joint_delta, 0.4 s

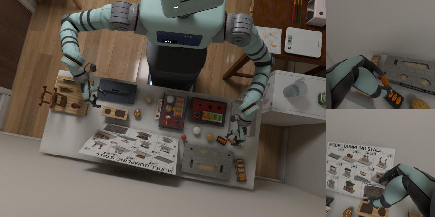R joints -6 62 31 136 100 -80 83, 389 -311 246, 17 64 -74, 97 -26 0, 26, tips 13 12 104, 12 66 105, 5 36 62. L joints 8 44 -2 119 47 -72 98, 500 316 88, 39 -50 -77, -79 -61 -1, 20, tips 13 -16 105, 13 -61 105, 5 -37 61. Torso joints 242. Base. Camera 528 -23 1184, -14 -1 -99, -11 99 0

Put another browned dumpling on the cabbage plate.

R500500500500499500500501t500500500i500500500m500500500 L438591497528652636312497t500499500i500502501m500500500 B500500500
